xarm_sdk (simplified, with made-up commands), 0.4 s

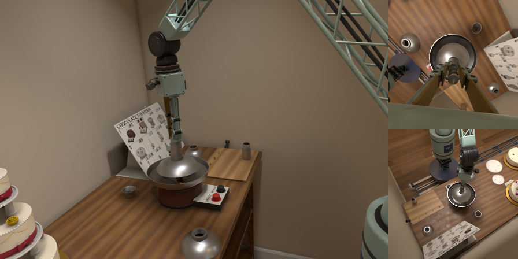R 770 -244 277, 0 -1 -100, 70 -71 0, 35. Camera 286 708 665, 37 -87 -33, -93 -36 -7
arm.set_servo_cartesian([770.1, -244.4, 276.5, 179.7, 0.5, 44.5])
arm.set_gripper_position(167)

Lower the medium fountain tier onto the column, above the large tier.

arm.set_servo_cartesian([770.2, -244.4, 278.5, 179.7, 0.7, 44.5])
arm.set_gripper_position(222)
